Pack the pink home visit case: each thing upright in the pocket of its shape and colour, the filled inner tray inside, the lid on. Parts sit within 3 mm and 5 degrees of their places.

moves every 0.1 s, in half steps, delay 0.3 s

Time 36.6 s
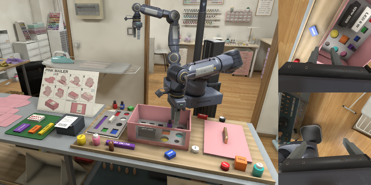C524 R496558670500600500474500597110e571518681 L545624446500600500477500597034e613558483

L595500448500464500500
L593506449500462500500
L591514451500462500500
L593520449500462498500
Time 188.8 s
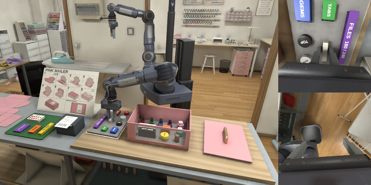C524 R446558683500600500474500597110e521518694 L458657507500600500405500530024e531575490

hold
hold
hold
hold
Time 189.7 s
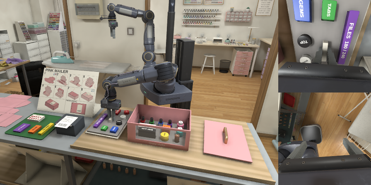C524 R446558683500600500474500597110e521518694 L458653507500600500404500529014e532573491

L516396493500490500500
L525402489500484500500
L535414486500478500500
L545446481498470500500e547466515
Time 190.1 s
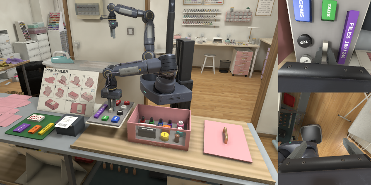C524 R446558683500600500474500597110e521518694 L460636506500600500403500526014e535565493

L553474477498466500500e551474513
L556490475500464500500
L558492475500464500500
L558494475500464498500
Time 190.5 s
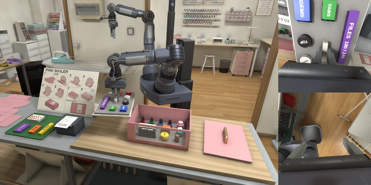C524 R446558683500600500474500597110e521518694 L468622502500600500400500507014e545555497

L558494475500464498500
L555494477500464500500
L555494477500464500500
L557494477500464500500
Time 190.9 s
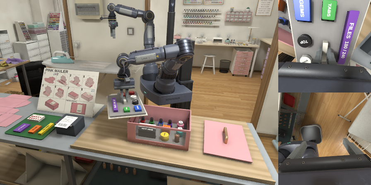C524 R446558683500600500474500597110e521518694 L482621496500600500403500476014e558548502

L556494475500466500500
L558494475500464498500
L557494477500464498500
L557494477498464500500
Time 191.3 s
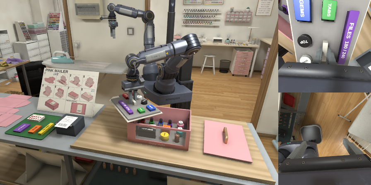C524 R446558683500600500474500597110e521518694 L492620491500600500412500453014e565544507

L555494477500464500500
L556494475500464500500e526486528
L558494473500464500500
L558494475500464500500
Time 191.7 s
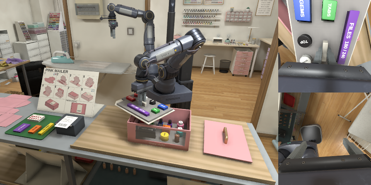C524 R446558683500600500474500597110e521518694 L505620486500600500430500428014e573537516

L557494477500464498500
L553496479500466498500
L551498479498468500500
L543508483500474500500
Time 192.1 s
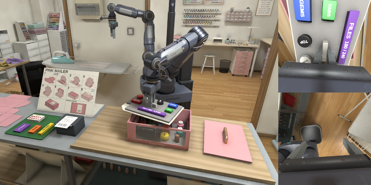C524 R446558683500600500474500597110e521518694 L516619480500600500450500414014e577535521

L533516488500480500500
L518520493500488500500
L508518498
L502508500
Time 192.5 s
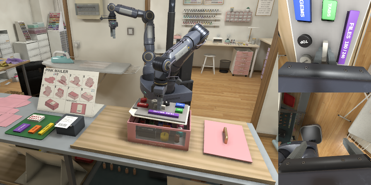C524 R446558683500600500474500597110e521518694 L526621476500600500470500405014e579533525

hold
hold
L500496502500498500500
hold
